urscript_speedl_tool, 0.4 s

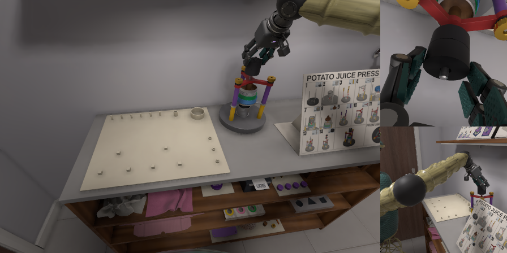R 242 233 660, -8 81 58, -99 0 -13, 58. Base. Head -3 41. Camera 525, 0 66 75, 100 0 0

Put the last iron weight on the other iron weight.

speedl(in_tool([0.001, 0.001, -0.017, 0.00, 0.00, 0.00]), a=5)
rq_move(96)
set_base([0.000, 0.000, 0.000])
set_head([0.00, 0.00])
